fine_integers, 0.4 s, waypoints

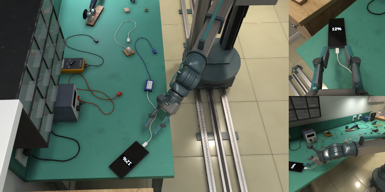R 933 -490 94, 58 -58 -58, -71 -70 -1, 36. Base. Camera 1440 -525 1074, -55 1 -83, 1 100 0
93340,-49004,9391,23210,-9715,12098,3615,0,0,0

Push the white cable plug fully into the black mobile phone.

93144,-48701,9891,23224,-9706,12077,3618,8,2,0
